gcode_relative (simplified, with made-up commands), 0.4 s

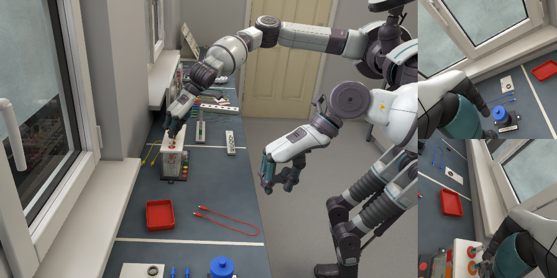R 881 171 188, 30 -8 -95, 46 89 7, 0, tips 22 43 153, 24 70 155, 9 55 84. L 525 626 308, 0 1 -100, -93 -38 0, 15, tips 22 -34 153, 23 -83 155, 9 -54 93. Base. Camera 643 1279 777, 8 -88 -48, -99 -11 4

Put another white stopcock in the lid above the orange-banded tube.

T1 G91 G1 X-0.6 Y-0.1 Z-3.0 A0.0 B0.0 C0.0 S0.5
T2 G91 G1 X0.0 Y0.0 Z0.0 A0.0 B0.0 C0.0 S14.4
